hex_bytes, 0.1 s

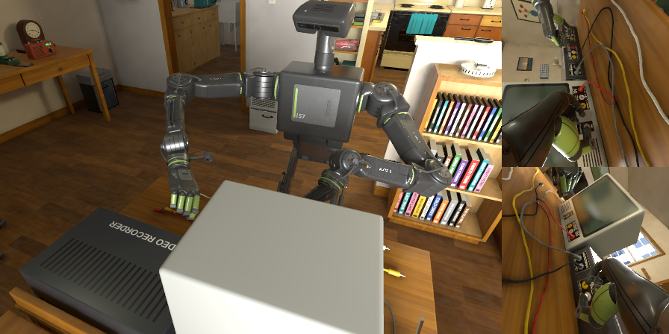R -180 581 594, -16 87 -47, 55 -32 -77, 10, tips 17 29 106, 17 65 108, 7 43 74, -10 40 65, -21 39 60. L 148 576 517, 3 72 -69, 100 2 6, 10, tips 17 -29 106, 18 -65 108, 6 -43 74, -10 -40 66, -21 -39 59. Base. Camera 1453, 0 57 82, 100 0 0

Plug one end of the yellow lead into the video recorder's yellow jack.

7E57847E987A7BA868E558008008008008008008008008008008008008008008007FC8BC7FE7AD80E7A2E53800800800800800800800800800800800800800800800800800800
